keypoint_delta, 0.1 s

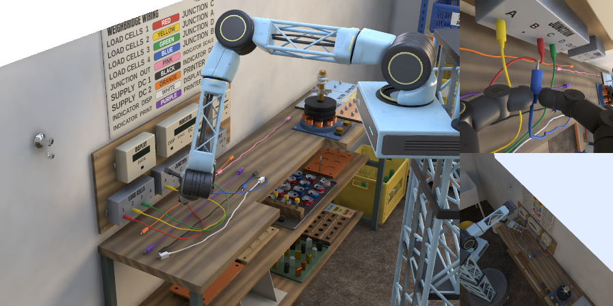R -119 1104 1962, -10 47 87, 46 -76 47, 4, tips 0 -16 159, 30 94 176, 0 12 161, -30 94 177. Base. Camera 2041, 0 45 89, 100 -1 0

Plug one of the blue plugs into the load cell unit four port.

R469522458504495504497501500t500510494i500500500m500486491r500499500 B500500500
